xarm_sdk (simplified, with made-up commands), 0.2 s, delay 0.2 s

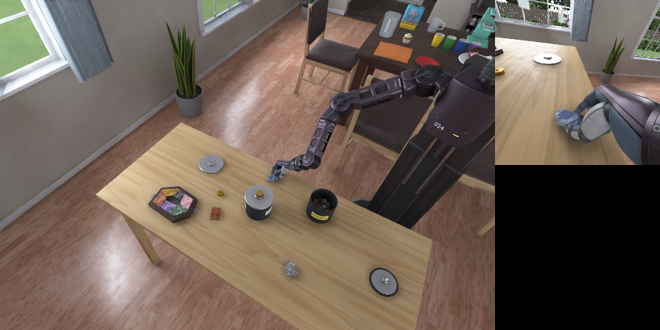R 557 -409 19, 52 -5 -85, -11 -99 0, 11, tips 12 23 104, 12 56 105, 5 37 57, -8 34 51, -18 33 46. Base. Camera 1180 139 1049, -42 -50 -76, -79 62 2
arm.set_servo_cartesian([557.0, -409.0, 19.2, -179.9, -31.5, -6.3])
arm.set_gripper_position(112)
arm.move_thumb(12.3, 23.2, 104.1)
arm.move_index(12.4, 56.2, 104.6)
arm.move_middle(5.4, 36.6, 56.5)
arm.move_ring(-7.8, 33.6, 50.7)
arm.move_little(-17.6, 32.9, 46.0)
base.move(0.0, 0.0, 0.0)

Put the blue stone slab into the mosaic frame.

arm.set_servo_cartesian([557.3, -409.2, 36.8, -179.9, -31.6, -6.3])
arm.set_gripper_position(0)
arm.move_thumb(14.6, 41.8, 98.0)
arm.move_index(15.1, 39.4, 98.7)
arm.move_middle(5.4, 36.6, 54.9)
arm.move_ring(-8.4, 33.7, 48.9)
arm.move_little(-17.7, 33.9, 43.7)
base.move(0.0, -0.1, 0.0)
